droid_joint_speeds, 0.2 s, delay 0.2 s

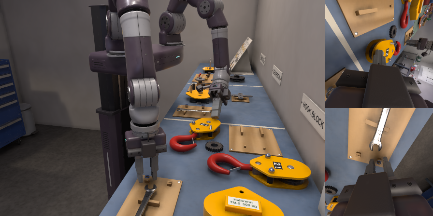R joints 45 32 64 59 -1 25 0, 331 -462 926, 0 0 -100, -71 -71 0, 26. L joints -11 26 84 62 106 48 -97, 372 -37 953, 15 -76 -63, -19 -65 73, 0. Torso joints 876. Base. Camera 636 -892 1301, -48 81 -34, 86 50 -2

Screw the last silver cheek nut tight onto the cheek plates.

[0.00, -0.02, 0.01, 0.01, 0.00, -0.01, 0.00, 1.00, 0.00, 0.00, 0.00, 0.00, 0.00, 0.00, 0.00, 1.00, 0.000, 0.000, 0.000, 0.00]
